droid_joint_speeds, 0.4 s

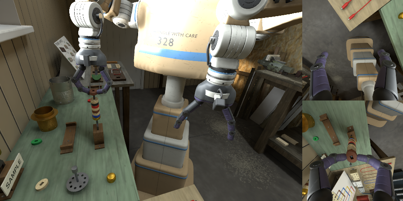R joints 120 36 -117 122 -68 11 69, 357 -249 215, 8 2 -100, -24 97 0, 22, tips 0 -21 130, 0 17 130. L joints 106 10 -105 92 -77 14 -98, 392 118 189, 0 0 -100, 0 -100 0, 126, tips 0 75 146, 0 -74 147. Torso joints 550. Base. Camera 754 37 454, -86 -18 -48, -25 97 8

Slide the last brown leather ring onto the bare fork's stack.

[-0.08, -0.01, -0.03, -0.01, 0.03, -0.09, -0.01, 0.95, 0.000, 0.000, 0.000, 0.000, 0.000, 0.000, 0.00, 0.00, 0.00, 0.00, 0.00, 0.00, 0.00, 0.00, 0.000, 0.000, 0.000, 0.000, 0.000, 0.000, 0.000, 0.000, 0.000, 0.000]
